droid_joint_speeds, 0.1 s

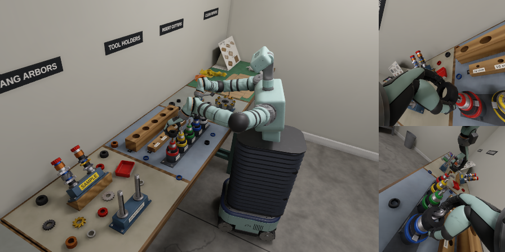R joints 79 26 -44 99 97 -94 42, 482 77 155, -8 4 -100, 43 90 0, 40, tips 13 11 104, 20 66 105, 5 62 105. L joints 107 92 -92 111 93 -80 96, 552 369 190, 0 0 -100, -91 -42 0, 42, tips 13 -12 104, 20 -67 105, 6 -67 105. Torso joints 184. Base. Camera 254 1501 1002, 15 -82 -55, -97 -22 6

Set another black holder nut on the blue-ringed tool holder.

[-0.07, -0.01, -0.02, 0.00, -0.07, 0.05, -0.05, 0.69, 0.000, 0.000, 0.000, 0.000, 0.000, 0.000, 0.000, 0.000, 0.000, 0.00, 0.00, 0.00, 0.00, 0.00, 0.00, 0.00, 0.66, 0.000, 0.000, 0.000, 0.000, 0.000, 0.000, 0.000, 0.000, 0.000, 0.000, 0.000, 0.000, 0.00]
